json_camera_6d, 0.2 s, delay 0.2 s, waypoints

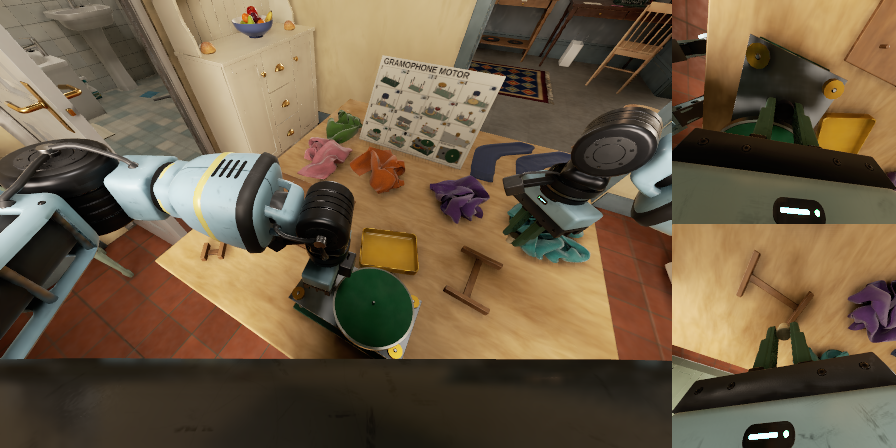R 365 23 455, 1 62 78, -18 -77 61, 18. L -13 116 462, 0 61 79, 34 -74 57, 24. Base. Head 0 52. Camera 536, 0 -62 -79
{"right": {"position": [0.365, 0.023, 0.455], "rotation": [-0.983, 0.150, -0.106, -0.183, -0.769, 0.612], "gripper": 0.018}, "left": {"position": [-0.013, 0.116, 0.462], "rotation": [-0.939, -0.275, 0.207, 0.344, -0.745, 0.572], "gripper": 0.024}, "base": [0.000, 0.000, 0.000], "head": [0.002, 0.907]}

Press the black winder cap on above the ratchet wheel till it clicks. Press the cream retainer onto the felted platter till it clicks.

{"right": {"position": [0.365, 0.022, 0.455], "rotation": [-0.983, 0.150, -0.106, -0.183, -0.769, 0.612], "gripper": 0.000}, "left": {"position": [-0.013, 0.126, 0.474], "rotation": [-0.936, -0.281, 0.209, 0.351, -0.742, 0.572], "gripper": 0.000}, "base": [0.000, 0.000, 0.000], "head": [0.012, 0.895]}
